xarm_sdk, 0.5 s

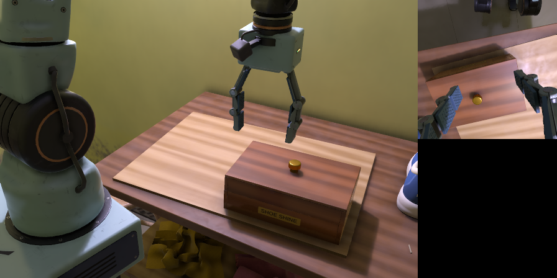R 396 -97 231, 0 0 -100, -29 96 0, 90. Base. Camera -156 -484 592, 62 60 -50, 69 -72 0
arm.set_servo_cartesian([396.3, -96.5, 231.0, -180.0, 0.0, -163.0])
arm.set_gripper_position(553)
base.move(0.0, 0.0, 0.0)

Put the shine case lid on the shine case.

finish()
